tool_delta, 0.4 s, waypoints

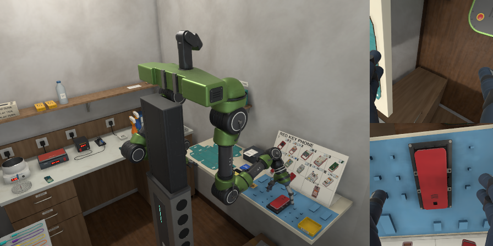R 464 951 1089, 1 100 -1, -59 1 81, 125, tips 0 -72 146, 12 70 147, -12 70 147. L -32 980 1382, 33 89 30, -66 45 -60, 126, tips 0 75 145, 12 -74 147, -12 -74 147. Base. Camera 1931, -2 41 91, 100 6 0

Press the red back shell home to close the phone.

R547501454500500500501t500497500i500504500m500503500 L500500500500500500500 B500500500
